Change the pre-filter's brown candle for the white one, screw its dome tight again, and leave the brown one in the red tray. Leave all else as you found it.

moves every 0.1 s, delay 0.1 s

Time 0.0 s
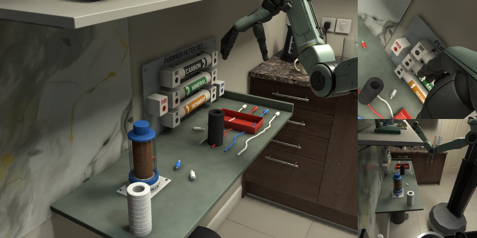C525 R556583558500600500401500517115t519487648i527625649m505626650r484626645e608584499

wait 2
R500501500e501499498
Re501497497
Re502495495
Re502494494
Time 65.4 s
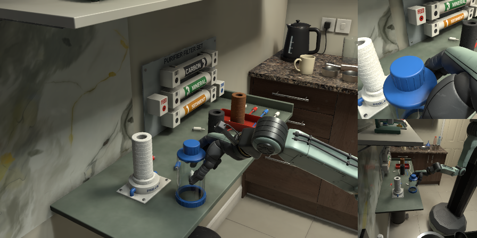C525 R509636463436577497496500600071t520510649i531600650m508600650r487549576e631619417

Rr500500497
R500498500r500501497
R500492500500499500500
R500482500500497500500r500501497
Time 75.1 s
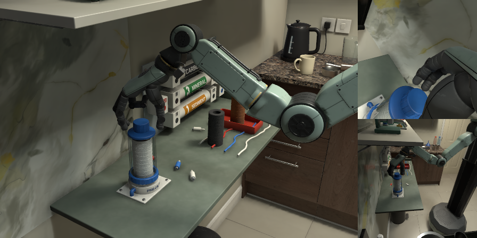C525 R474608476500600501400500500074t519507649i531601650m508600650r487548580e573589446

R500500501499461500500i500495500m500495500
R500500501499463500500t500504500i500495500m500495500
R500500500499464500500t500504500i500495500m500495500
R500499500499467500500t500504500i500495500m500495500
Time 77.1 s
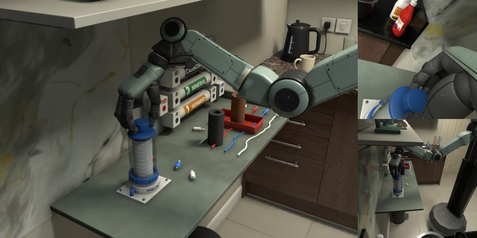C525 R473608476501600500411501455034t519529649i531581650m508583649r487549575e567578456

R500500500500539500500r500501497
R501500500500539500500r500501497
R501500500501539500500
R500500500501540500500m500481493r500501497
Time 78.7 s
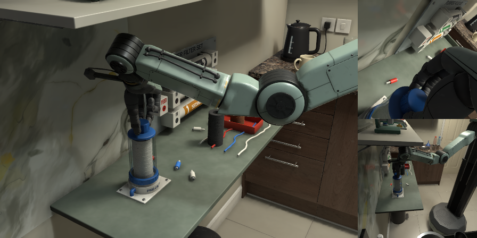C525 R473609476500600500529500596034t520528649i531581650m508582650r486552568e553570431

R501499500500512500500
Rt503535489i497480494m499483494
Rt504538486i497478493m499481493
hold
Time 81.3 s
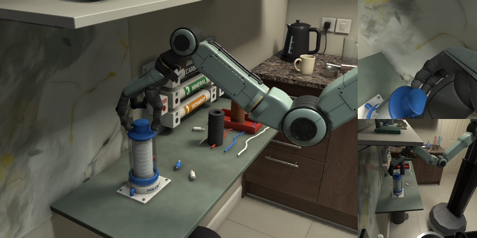C525 R474608476500600501401500511051t520521649i530591650m508591650r487548579e574591444

R500500501499460500500
R500500500499462499500
R500500500499464499500
R500499500499465500500
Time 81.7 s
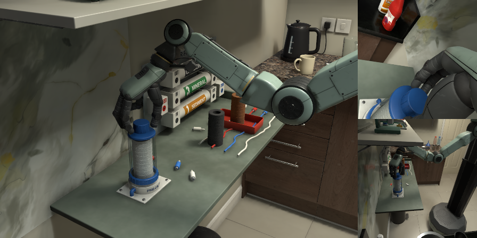C525 R474609476500600502412501453051t520521649i530591650m508591650r487548579e569582453

R500499500499468500500
R500499500499474499500
R500500500499482499500
R500500500500489500500
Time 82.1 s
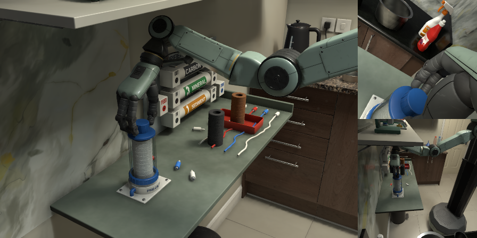C525 R473608476500600500440500420051t520521649i530591650m508591650r487548579e561567460

R500499500500495500500
hold
hold
hold
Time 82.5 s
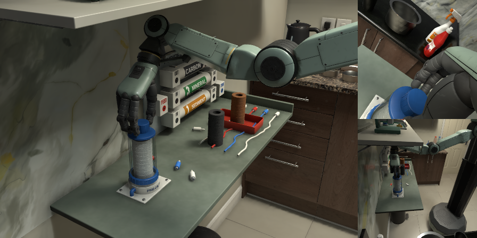C525 R474608476500600500446500416051t520521649i530591650m508591650r487548579e559561462

R500500500500501500500t500503500i500497500m501497500
Rt500505500i500495500m501495500
R500500500500501500500i500494500m500495500
R500500500t500504500i500494500m500494500
R500500500500502500500t500504500i500494500m500494500
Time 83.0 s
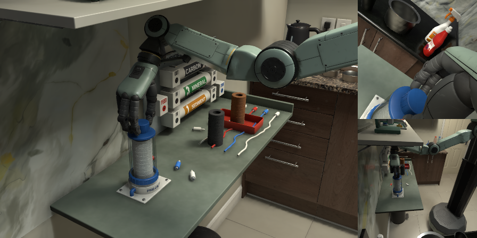C525 R473608476500600500445500416042t520525649i530586650m508587650r487548579e559562462

Rt499500500i500499500m500494500
R501500500500503500500t501513497i499493498m499494497r500500499
R501500500500506500500t502528492i499486496m499488495r500500497
R500500501500514500500t503531491i499485496m499487494r500500496
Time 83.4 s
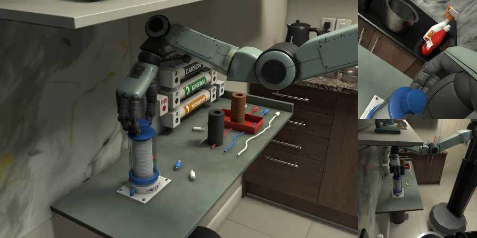C525 R473608476500600500443500418037t519527649i530583650m508583650r487548579e560564461

R500500500500522500500t503526493i498487497m500488496r500500496
R500500500501528500500t503529492i498485496m500485495r500500497
R500500500501532500500t504533490i498483495m500483494r500500497
R500500500500535501500t505538487i497480494m499481493r500501497
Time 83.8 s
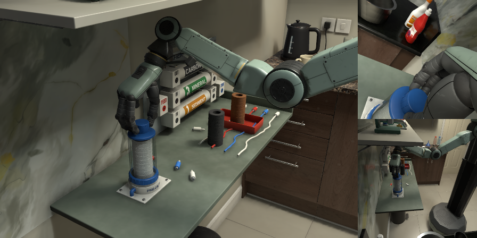C525 R474609476501600500420501439035t519529648i531582650m508583650r487548574e566575457

R500500500500538501500r500501497
R500500500500539500500r500501497
R500500500500539500500r500501497
R500500500500539500500
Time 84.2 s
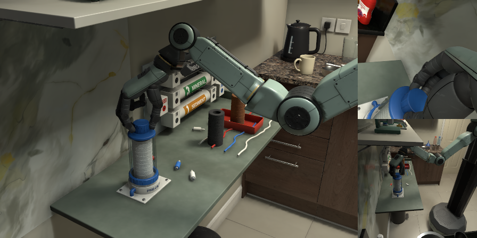C525 R473609476500600500400500492034t519529648i531582650m508583650r487549570e573588448

R500500500501539500500
R500500500501539500500r500502499
R501500500500539500500
R501500501500539499500
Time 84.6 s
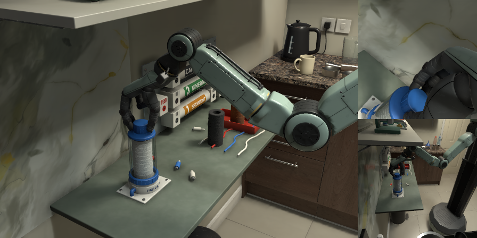C525 R473609476500600500413500550034t520529648i531582650m508583650r487551568e573592439

R501500501501539499500
R501500500501540500500
R501500500500541500500
R501500500500539499500
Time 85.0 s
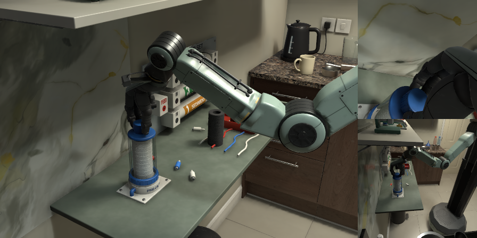C525 R473609476500600500457500591034t520529648i531582650m508582650r487552567e567587433

R501500500500538499500
R501500500500535500500
R501500500500532500500
R501499500500525499500
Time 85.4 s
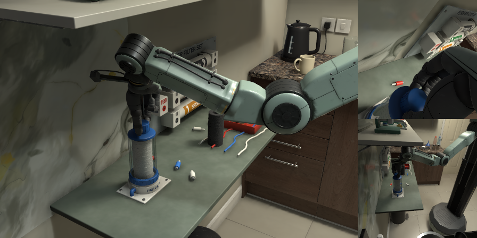C525 R473609476500600499514501599034t520529648i531582650m508582650r487552567e555574430

R501499500500517499500
R501499500500509500500
hold
R501499500500500500500
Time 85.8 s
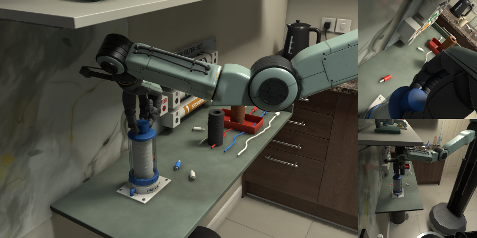C525 R473609476500600500542500591034t521529648i531582650m508582650r487552567e549563431

hold
R501499500500500500500
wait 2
Rt502537487
hold
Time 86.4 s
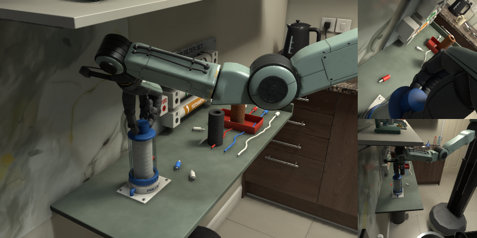C525 R473609476500600500543500591034t521529648i531582650m508582650r487552567e548562431

Rt501522494i499489497m500490496
R501499500500498500500t500502500i500499500m500499500
Rt500499500i500501500m500501500
R501500500500498500500
R500500500500497500500t499500500i499501500m500501500
R500500500500495500500m500501500
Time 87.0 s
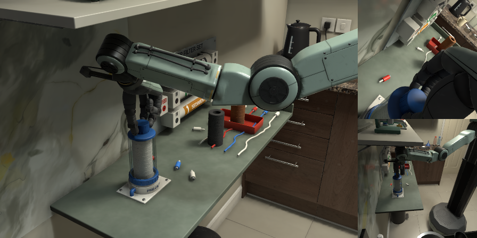C525 R474609476500600500541500591039t521526649i531584650m508584650r487552567e549563431

R500500500500489500500t499497500i500504500m500505500
R500500500500480500500t499494500i500507500m500507500r500498505
R501500500500473501500t498494500r500499506
R501500500500468501500t499498500i500503500m500502500r500499506
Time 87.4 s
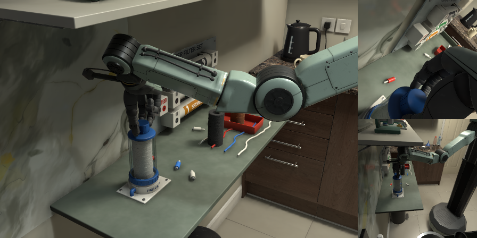C525 R473609476501600500524500597046t521523649i531588650m508589650r487551569e553570431

R500500500500466500500r500499506
R500500500500464500500t500502500r500498505
R500500500500462500500r500499504
R500500500500461500500
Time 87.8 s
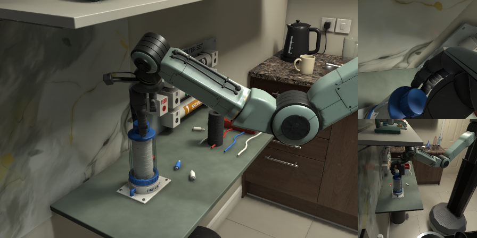C525 R473609476500600500472500596051t520521649i531591650m508591650r487549577e563584431

R500500500499460500500
R500501500499460500500
R500501501499461501500
R500500501499461501500
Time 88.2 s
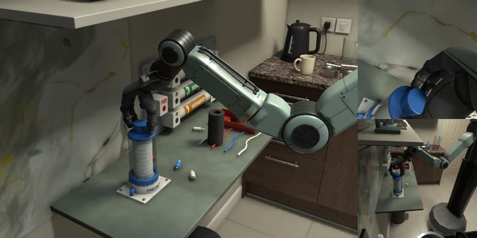C525 R474609476501600500422501563050t520522649i531591650m508591650r487549579e572591437

R500500500499461500500
R500500500499461500500
R500500500499461500500
R500500500499461500500
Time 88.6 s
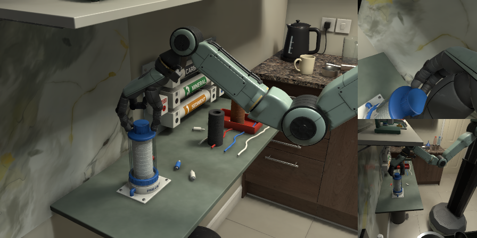C525 R474609476501600501400500508050t520522649i531591650m508591650r487549579e574590446

R500500500499461500500
R500500501499461499500
R500500500499464499500
R500500500499468499500
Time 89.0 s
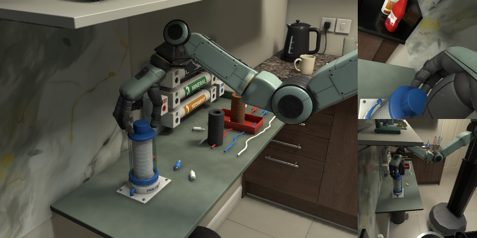C525 R474609476500600502413501450050t520522649i531591650m508591650r487549579e568579455

R500499499499473500500
R500498500499480500500
R501499500499488500500
R501500500500495500500
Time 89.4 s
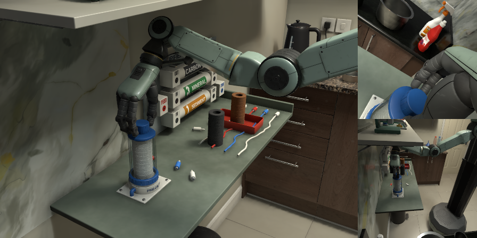C525 R473609476500600500441500419050t520522649i531591650m508591650r487549579e561565461

hold
hold
Rt500502500i500498500m500498500
R500500500500501500500t500505500i500494500m500495500
R500500500500502500500t500506500m500494500
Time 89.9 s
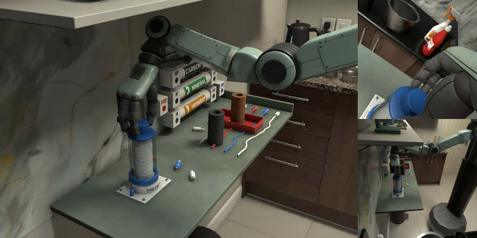C525 R474609476500600500445500417049t520522649i531591650m508590650r487549579e560563461

Rt500505500i500494500m500494500
R500500500500501500500t500505500i500494500m500494500
R500500500500502500500t500499500i500494500m500499500
R500500500500503500500t501514497i499493498m500493497r500500499
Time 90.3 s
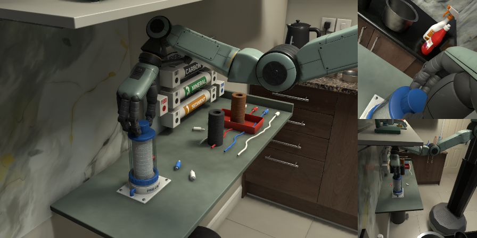C525 R474609476500600500443500418038t520527649i531584650m508584651r487549579e560564461

R500500500500506500500t502530491i498488496m500487494r500500496
R500500501500515500500t503536488i498485495m499484493
R500499500500525500500t503534489m499485495r500500497
R500499500500531500500t503536488i498482495m499482494r500500497
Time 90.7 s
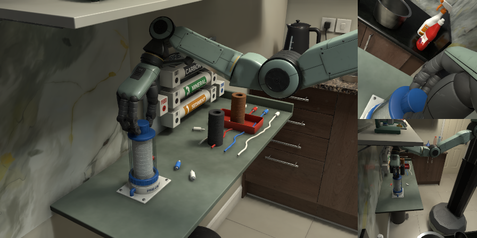C525 R474609476500600500433500426035t520529649i531582650m508583649r487549576e563569460

R500499500500534500500t504539486i497480494m500481493r500500497
R500499500500536500500r500501497
R500499500500538500500r500501497
R500499500500538500500r500501497
